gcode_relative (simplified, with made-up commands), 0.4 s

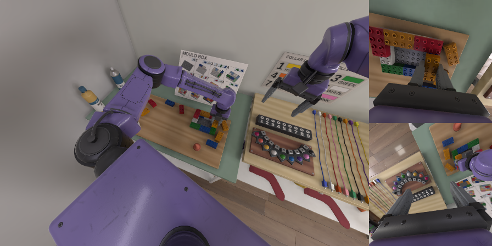R 538 -56 355, 0 0 -100, 0 100 0, 94. L 520 128 77, 0 0 -100, 27 -96 0, 31. Base. Head 38 59. Camera 103 42 702, 40 31 -86, 61 -79 0

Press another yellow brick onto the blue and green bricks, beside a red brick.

T2 G91 G1 X1.4 Y0.3 Z-12.9 A0.0 B0.0 C0.0 S20.7
